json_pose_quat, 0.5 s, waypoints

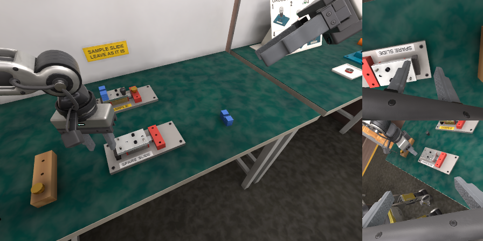R 387 -179 1152, 6 74 -67, 84 -40 -36, 110. L 396 171 922, 1 -1 -100, 5 100 -1, 44. Base. Camera 120 -8 1285, 68 -7 -73, -10 -100 0
{"right": {"position": [0.387, -0.179, 1.152], "rotation": [0.343, -0.806, -0.430, -0.219], "gripper": 0.110}, "left": {"position": [0.396, 0.171, 0.922], "rotation": [0.004, 0.026, 1.000, -0.003], "gripper": 0.044}, "base": [0.000, 0.000, 0.000]}

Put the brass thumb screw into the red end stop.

{"right": {"position": [0.386, -0.178, 1.153], "rotation": [0.341, -0.806, -0.431, -0.220]}, "left": {"position": [0.358, 0.248, 0.916], "rotation": [0.003, -0.418, 0.908, -0.002]}}
